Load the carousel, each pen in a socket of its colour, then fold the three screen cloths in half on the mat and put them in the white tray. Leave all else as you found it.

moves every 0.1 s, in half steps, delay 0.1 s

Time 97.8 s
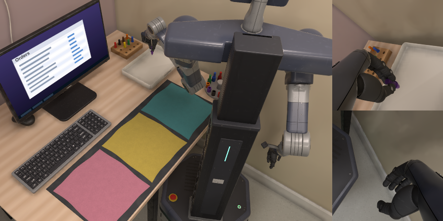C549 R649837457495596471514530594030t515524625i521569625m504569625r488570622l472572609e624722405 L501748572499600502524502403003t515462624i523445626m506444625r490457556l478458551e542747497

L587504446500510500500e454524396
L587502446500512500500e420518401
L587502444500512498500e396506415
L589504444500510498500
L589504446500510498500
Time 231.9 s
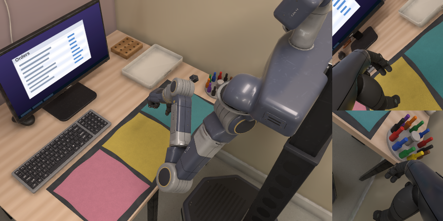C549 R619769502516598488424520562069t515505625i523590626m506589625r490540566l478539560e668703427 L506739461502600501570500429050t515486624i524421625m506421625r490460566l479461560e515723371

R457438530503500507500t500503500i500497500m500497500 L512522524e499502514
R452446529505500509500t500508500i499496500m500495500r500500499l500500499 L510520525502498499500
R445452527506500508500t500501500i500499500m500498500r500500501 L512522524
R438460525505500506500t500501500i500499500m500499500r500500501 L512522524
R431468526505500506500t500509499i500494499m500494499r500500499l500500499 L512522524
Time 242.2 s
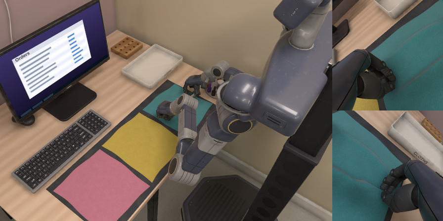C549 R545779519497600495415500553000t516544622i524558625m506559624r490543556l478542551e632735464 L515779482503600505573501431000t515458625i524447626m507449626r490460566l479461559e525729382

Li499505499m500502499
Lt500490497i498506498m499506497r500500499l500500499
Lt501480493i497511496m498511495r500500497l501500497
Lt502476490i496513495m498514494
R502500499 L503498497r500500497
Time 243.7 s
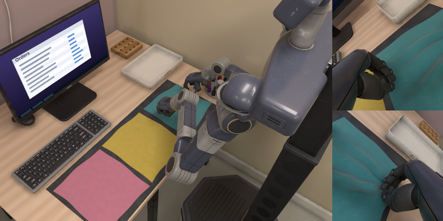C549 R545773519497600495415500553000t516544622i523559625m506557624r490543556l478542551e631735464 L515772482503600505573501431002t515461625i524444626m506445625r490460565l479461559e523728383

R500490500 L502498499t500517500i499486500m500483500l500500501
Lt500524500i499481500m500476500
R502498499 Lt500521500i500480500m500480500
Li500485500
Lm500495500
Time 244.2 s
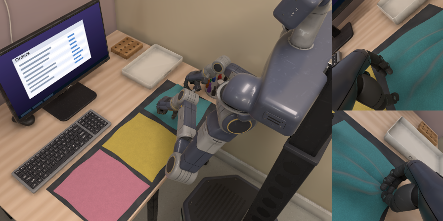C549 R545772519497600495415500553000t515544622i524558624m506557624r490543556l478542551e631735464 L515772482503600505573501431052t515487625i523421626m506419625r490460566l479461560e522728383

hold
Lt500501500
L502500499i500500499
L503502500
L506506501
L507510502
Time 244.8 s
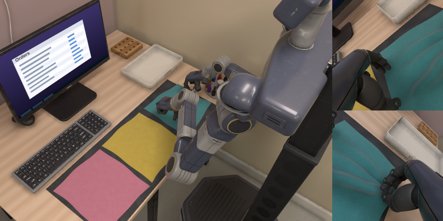C549 R545772519497600495415500553000t515544622i524558624m506557624r490543556l478542551e631735464 L515772482503600505573501431060t515491624i523416625m506416625r490460566l479461560e523729383

L510514502
L511516504
L511518504
L507514502
L504512499
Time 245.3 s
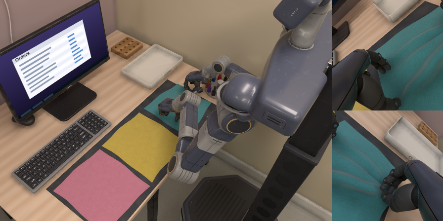C549 R545772519497600495415500553000t515544622i524558624m506557624r490543556l478542551e631735464 L518777483503600505573501431060t515491624i523416625m506416625r490460566l479461560e525729384

L503508500
L502508499
L502506499
hold
hold
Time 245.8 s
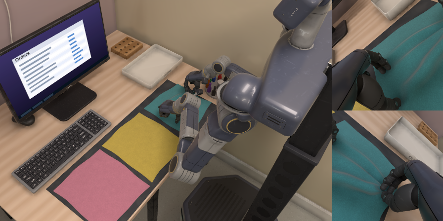C549 R545772519497600495415500553000t515544622i524558624m506557624r490543556l478542551e631735464 L518779484503600505573501431060t515491624i523416625m506416625r490460566l479461560e525730384

Li500501500
Lt500493499i500504500m500504499r500500499l500500499
Lt501485499i500507500m500507499r500500497l500500497
Lt501481498i500510500m500510499l501500497
L502500499t501487499r500500497
Lt500494500i500506500m500506500r500500497l501499497
Lt500499500l500500498
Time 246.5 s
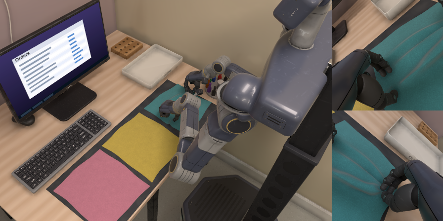C549 R545772519497600495415500553000t515544622i524558624m506557624r490543556l478542551e631735464 L518779484503600505573501431034t516474623i523425625m506425624r490460563l479461557e525730384

Lt499503500i500501500m500501500r500500499l500500499
Lt499508501i500496500m500496501r500500502l500500502
Lt499512501i500493500m500493501r500501503l500501503
Lr500500502
Lt500508500m500494500r500500502l500500502
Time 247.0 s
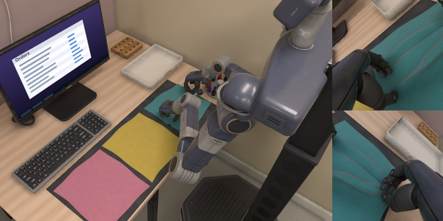C549 R545772519497600495415500553000t515544622i524558624m506557624r490543556l478542551e631735464 L518779484503600505573501431042t515481624i523423625m506424625r491460564l479461557e525730384

Lt500506500
Lt500505500r499500502l500500501
Lt500501500l500500501
Lt500492500i500503500m500503500
Lt501483498i500506499m500507499r500499498l501499498
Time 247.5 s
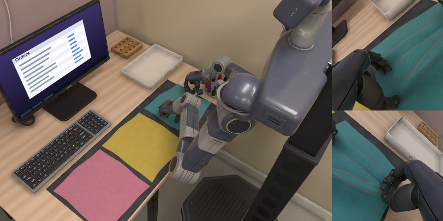C549 R545772519497600495415500553000t515544622i524558624m506557624r490543556l478542551e631735464 L518779484503600505573501431049t515485624i523422625m506420625r490460566l478461559e525730384

Lt502477496i500510499m500510498r500500497
Lt501481496i499509499m500509498
Lt500492499i500506500m500506500r500500497l500500498
Lt500500501
Lt499506502i500499500m500500501r500500499
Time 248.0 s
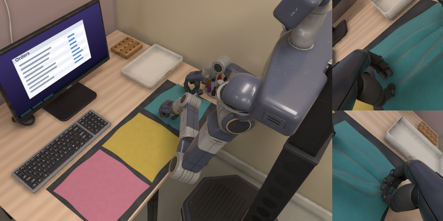C549 R545772519497600495415500553000t515544622i524558624m506557624r490543556l478542551e631735464 L518779484503600505573501431017t516464621i523433624m506432624r490460562l479460556e525730384

Lt499512502i500496500m500496501r500500502l500500502
Lt499515502i501494501m500495501l501501503
Li501495501r500500502
Lt500507501r500500502l500500502
Lt500502501i500501500m500500501r500500502l500500501
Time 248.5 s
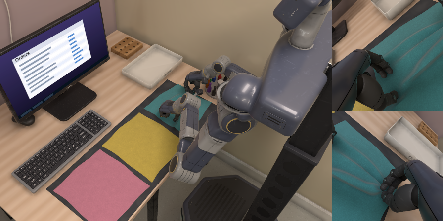C549 R545772519497600495415500553000t515544622i524558624m506557624r490543556l478542551e631735464 L518779484503600505573501431037t515479624i524427625m506427625r490460565l479461559e525730384

Lt500499500i499500500m500499500
Lt500494500i500502500m500502500l500500499
L503500500t501489498i499504499m500504499r500500497l501500497
Lt501485497i500506499m500506499
L500500500t502483496i499509499m500508498r500500497
Lt499507502i501499501m500499501r500500502l500500502
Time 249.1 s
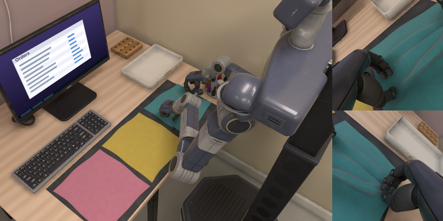C549 R545772519497600495415500553000t515544622i524558624m506557624r490543556l478542551e631735464 L518779484503600505573501431020t516467622i523432624m506432624r490460563l479461557e525730384

Lt499508502m500498501l500500503
Lt499512503i501497501m500497502l500500502
Lt500500501i500501500l500500501
Lt501492498i499505499m500503499r500499499l500500499
Lt501485496i499508498m500506498r500500497l500500497
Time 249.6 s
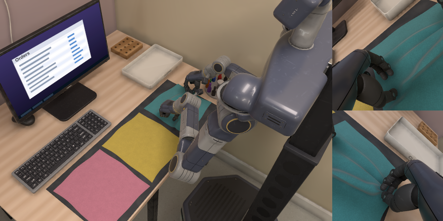C549 R545772519497600495415500553000t515544622i524558624m506557624r490543556l478542551e631735464 L518779484503600505573501431023t515471624i524433625m506432625r490460565l479461559e525730384

Lt501488497i499506499l501500497
Lt501489497i499506499m500506499r500500497l501499497
Lt500493498i500504499m500504499r500500497l501499498
Lt499509503i501496501m500497502r500500504l500500503
Lt498514504i501496502m500497502
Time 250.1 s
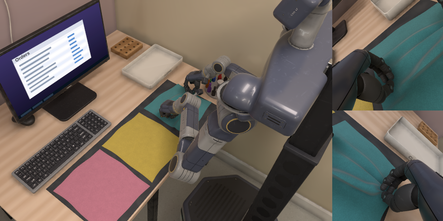C549 R545772519497600495415500553000t515544622i524558624m506557624r490543556l478542551e631735464 L518779484503600505573501431001t516457620i523440623m506440623r490460562l479460556e525730384

Lt499510504i501495502m500497502l500501504
L502498499t500497500i500501500m500502500r500499500l500500501
Lt500499500i500501500m500499500r500499500
Lt501493498i499505499m500503499r500500498l500500499
Lt501488496i499507498m500506498r500500497l500500497
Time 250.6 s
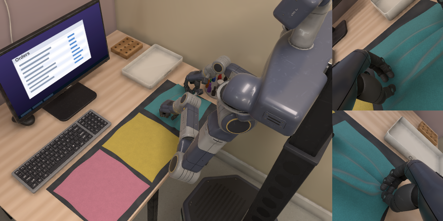C549 R545772519497600495415500553000t515544622i524558624m506557624r490543556l478542551e631735464 L518779484503600505573501431011t515464623i523438625m506438624r490460565l479461559e525730384

Lt502484494i499509497m499509497l501500497
Lt499505502i501498501m500498501r500500502l500500501
Lt500503502i500499501m500499501r500500501l500500501
Lt499510504i501498502m501498503r500500503l500500503
Lt500502501i500499501m500500501r500500501
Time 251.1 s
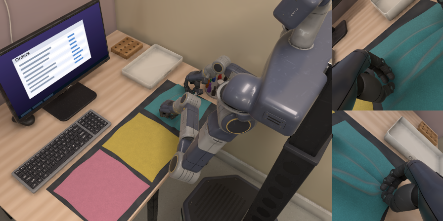C549 R545772519497600495415500553000t515544622i524558624m506557624r490543556l478542551e631735464 L518779484503600505573501431004t516461623i523441625m506442625r490460565l479461559e525730384

Lt500494498i500504499m500504499r500500499l500500499
L503500500t500503501i500501500m500500501r499500500l500500501
Lt500501501m500500501
Lt500498499i500502499m500502499r500499500l501500500
Lt500499500i500501500m500501500r500500501l501500500
Lt501492498i499504499m500504499r500500499l500500498
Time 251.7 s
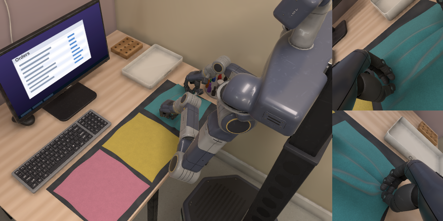C549 R545772519497600495415500553000t515544622i524558624m506557624r490543556l478542551e631735464 L518779484503600505573501431002t515461624i524443625m506444625r490460566l479461560e525730385

Lt501488495i499506498m499506497r500500497l500500497
Lt499502502i500501501m500501501r500500501l500500501
Lt499502502i501502501m500502501r500500502
hold
Lt500497501i500505500m500503501
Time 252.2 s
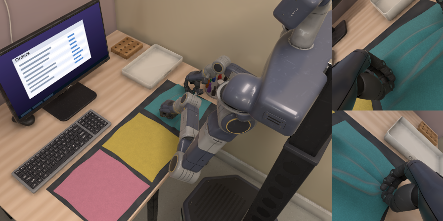C549 R545772519497600495415500553000t515544622i524558624m506557624r490543556l478542551e631735464 L518779484503600505573501431000t515457624i524446626m506447625r490460566l479461560e525730385

Lt500496500i500505499m500504500
L502500499i500506499m500505500
Lt500496499i499503499m500502499
Lt501489496i498506498m500505497r500500498l500500498
Lt501480492i496510496m499509495r500500497l501500497
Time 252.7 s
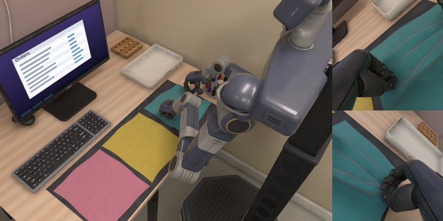C549 R545772519497600495415500553000t515544622i524558624m506557624r490543556l478542551e631735464 L518779484503600505573501431000t515457625i525449626m506449626r490460566l479461560e525730385

Lt502477491i497510496m499510495
Lr500500497l501499497
Lr500500497
Ll500500498
Lt502478491r500500497l500500498
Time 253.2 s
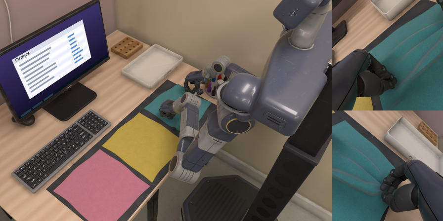C549 R545772519497600495415500553000t515544622i524558624m506557624r490543556l478542551e631735464 L518779484503600505573501431000t515456625i524452625m506451625r490460561l479460555e525730385

Ll500500498
L502496499r500499497l500499498
L502488499r500499497l500499498
L500482497l500499498
L499480496r500499498
L498484494t502483494i498504498m499504497r500499500e492496499
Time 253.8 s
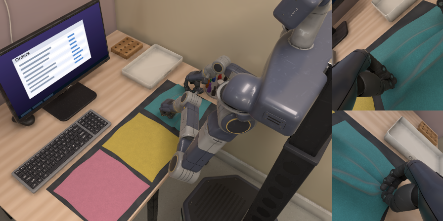C549 R545772519497600495415500553000t515544622i524558624m506557624r490543556l478542551e631735464 L518776484503600505573501431000t515456625i524452625m506451625r490459557l478459552e525730384

Lt500507501i501486503m501484502r500500503l501501502e490496500
L500498500t500531502i502465503m502463502r499499505l501502505
Lt500543500i501457501m501458501r500501507l500501504
Li501468499m499471499r500500504l500501503
Lt500521497i498482497m498486498l500500502
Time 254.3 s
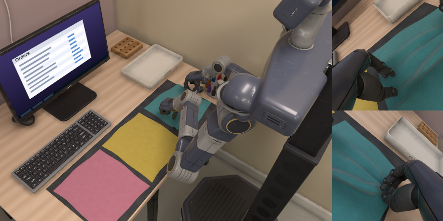C549 R545772519497600495415500553000t515544622i524558624m506557624r490543556l478542551e631736464 L518775484503600505573501431055t515487627i525420629m508414627r490459563l479461556e524729384

Li498493497m499495499r500500502
Li499494497l500500502
Li500496499
Lr500501501l500500502
Li500499500
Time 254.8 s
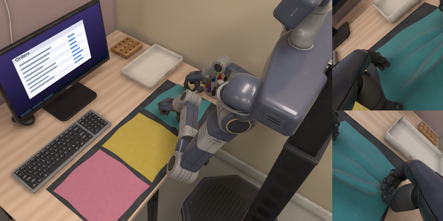C549 R545772519497600495415500553000t515544622i524558624m506557624r490543556l478542551e631736464 L518775484503600505573501431080t515501624i524405626m506406625r490459565l478461559e524729384

L500502497
L500504497
L499508496
L499510496
L499512496
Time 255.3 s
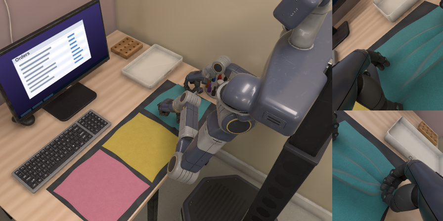C549 R545772519497600495415500553000t515544622i524558624m506557624r490543556l478542551e631736464 L518777483503600505573501431080t515501624i524406625m506406625r490460566l478461560e524729384

L499512496
L499510496
L499508496
L502506496
hold
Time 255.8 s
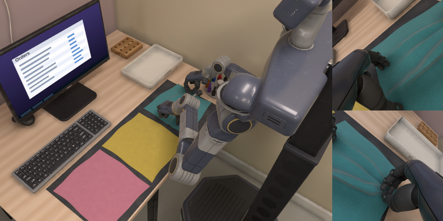C549 R545772519497600495415500553000t515544622i524558624m506557624r490543556l478542551e631736464 L517779482503600505573502431080t515500624i524406625m507405625r490460566l478461560e525730382

L500504497
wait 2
Lt500498500i500503500m500503500
Lt500492500m500504500r500500499l501500499
Lt500483501i499507501m500508500r500500497l501500497
Lt501477500i499510501m499512500
Lt500483500i500507500m499510500r500500497
Lt501485499i500505499m500507499r500500497l501500498
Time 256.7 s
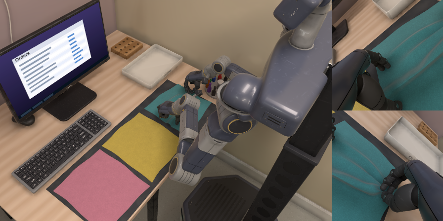C549 R545772519497600495415500553000t515544622i524558624m506557624r490543556l478542551e631736464 L517779482503600505573501431068t515494625i523413626m507410625r490460564l479461557e525730382

Lt500488498i500504499m500506499l501499498
Lt500491499m500506500r500500497l501499498
Lt500494499m500503500r500500499l500500499
Lt500500501i500498500m500499501r500500502l500501502
Lt500506500i501495500m500496500r500501503l499500503
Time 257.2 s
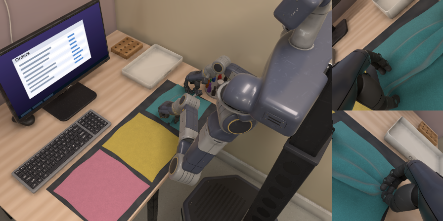C549 R545772519497600495415500553000t515544622i524558624m506557624r490543556l478542551e630736464 L517779482504600505573501431051t515485624i523420625m506419625r490460560l479460554e525730383

Lt500508500i501494500m500495501r499499504l500500503
Lt500509500m500494501r499499504l500500503
Lt499509500i500498500m500495501r500499503
Lt499510500m500495501
Lt499509500m500495501
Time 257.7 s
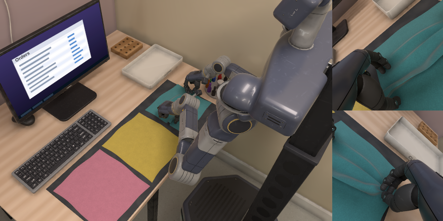C549 R545772519497600495415500553000t515544622i524558624m506557624r490543556l478542551e631736464 L517779482503600505573501431059t515489624i524414625m506416625r490460566l479461559e525730383

Lt499508500m500495501
Lm500494500
Lt500497500i500502500m500501500
Lt501487499i500506500m500506499r500500498l500500499
Lt501479499i499510500m500511499r500500497l501500497
Lt501477498i499509500m500512499
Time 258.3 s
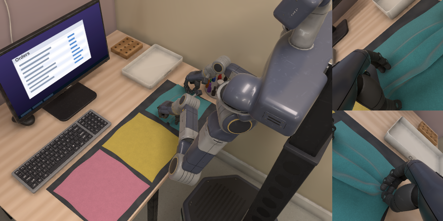C549 R545772519497600495415500553000t515544622i524558624m506557624r490543556l478542551e631736464 L517779482503600505573501431064t515493624i524416625m507414625r490460566l479461559e525730383

Lt501477497i499509499m500510498r500500497
Rm500493497 Lt501485498i500506499m500507499r500500497l500500498
Lt501493499i500505499m500505500l500500498
Lt500500501i501503500r500500497l500500498
R502498499 Lt500501500m500501501l500500498
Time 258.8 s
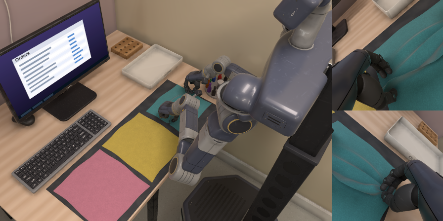C549 R545772519497600495415500553000t515544622i524558624m506557624r490543556l478542551e630736464 L517779482504600505573501431030t515473623i523428624m507429623r491460561l479461555e525730383

Lt500504501i500498501m500498501r499500500l501500500
Lt500509501i500494501m500494501r500500502l500500502
Lt499512501i500492500m500491501r499499505l500500505
Lt499513501i500494500m500491501r500499504
Lt499513501m500492501r500500504l500500504
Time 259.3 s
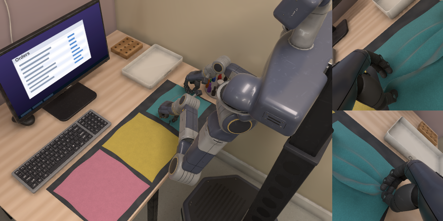C549 R545772519497600495415500553000t515544622i524558624m506557624r490543556l478542551e631736464 L517779482503600505573501431036t516476623i523424625m507426624r490460562l479461556e525730383

Lt500512501m500494501r500500502l500500502
Lt500511501m500495501
Lt500503501m500498501r500500501
Lt500495500i500502500m500502500r500501500l501500499
Lt501487498i500505499m500506499r500500498l501500497
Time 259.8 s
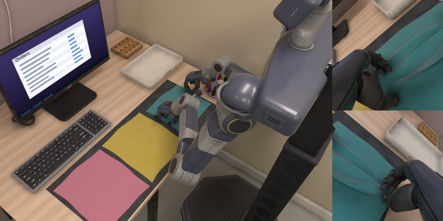C549 R545772519497600495415500553000t515544622i524558624m506557624r490543556l478542551e631736464 L517779482503600505573501431048t515483624i523421625m507420625r490460566l478461560e525730383

Lt501481496i500508499m500509498r500500497
Lr500500497
Lt501491499r500500497l501500497
Lt500501501m499503500r500500497
Lt499505502i500501501m499502501r500500497
